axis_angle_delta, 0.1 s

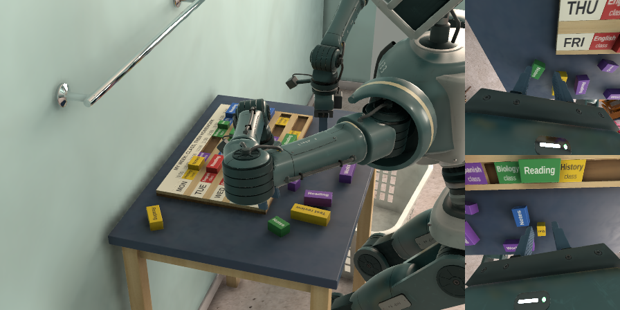R 320 -83 70, 0 0 -100, 42 -91 0, 37. L 295 248 72, -18 0 -98, -3 -100 0, 42. Base. Camera -343 1368 983, 47 -71 -52, -85 -53 -3

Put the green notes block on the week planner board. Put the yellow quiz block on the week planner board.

right position: -2.4 -0.2 -1.0; rotation: -0.02 0.05 -1.00 9.0
left position: -2.6 1.0 -1.1; rotation: 0.02 0.15 -0.99 12.1
base: 0.0 0.0 0.0
